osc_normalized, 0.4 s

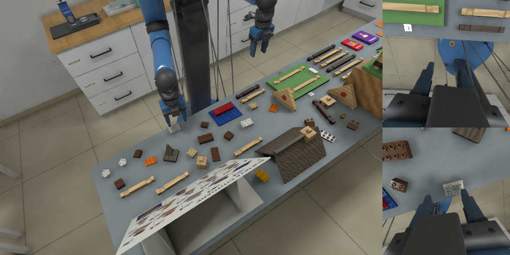R 303 -267 66, 0 0 -100, -7 -100 0, 59. L 165 213 151, 0 0 -100, 0 -100 0, 50. Base. Camera 864 -356 750, -58 15 -80, 39 92 -11

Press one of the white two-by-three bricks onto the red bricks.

[-0.002, -0.107, -0.116, 0.003, -0.001, 0.095, -0.27, 0.000, 0.000, 0.000, 0.000, 0.000, 0.000, -0.06, 0.000, 0.000, 0.000]
